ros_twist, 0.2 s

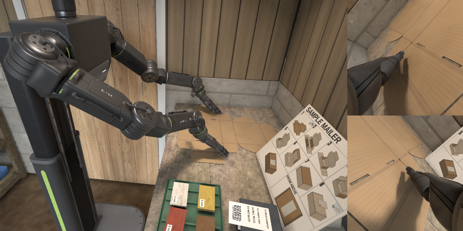R 540 106 817, -9 -2 -100, 99 13 -9, 26, tips 47 87 63, 21 120 82, 3 131 84, -15 122 82, -33 101 74. L 539 499 817, -9 1 -100, -99 14 9, 26, tips 47 -87 63, 20 -120 82, 3 -130 84, -15 -122 82, -33 -101 74. Base. Camera 465 -686 1440, -9 87 -48, 99 11 2

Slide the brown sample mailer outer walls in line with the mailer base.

right_twist: {linear: {x: -0.044, y: 0.016, z: 0.001}, angular: {x: 0.00, y: 0.00, z: 0.00}}
right_gripper: {position: 0.024}
right_thumb: {thumb_x: 0.000, thumb_y: 0.000, thumb_z: 0.000}
right_index: {index_x: 0.000, index_y: 0.000, index_z: 0.000}
right_middle: {middle_x: 0.001, middle_y: -0.005, middle_z: 0.003}
right_ring: {ring_x: 0.000, ring_y: 0.000, ring_z: 0.000}
right_little: {little_x: 0.000, little_y: 0.000, little_z: 0.000}
left_twist: {linear: {x: -0.044, y: -0.016, z: 0.002}, angular: {x: 0.00, y: 0.00, z: 0.00}}
left_gripper: {position: 0.024}
left_thumb: {thumb_x: 0.000, thumb_y: 0.000, thumb_z: 0.000}
left_index: {index_x: 0.003, index_y: 0.001, index_z: -0.005}
left_middle: {middle_x: 0.000, middle_y: 0.000, middle_z: 0.000}
left_ring: {ring_x: 0.000, ring_y: 0.000, ring_z: 0.000}
left_little: {little_x: 0.000, little_y: 0.000, little_z: 0.000}
cmd_vel: {linear: {x: 0.000, y: 0.000}, angular: {z: 0.00}}
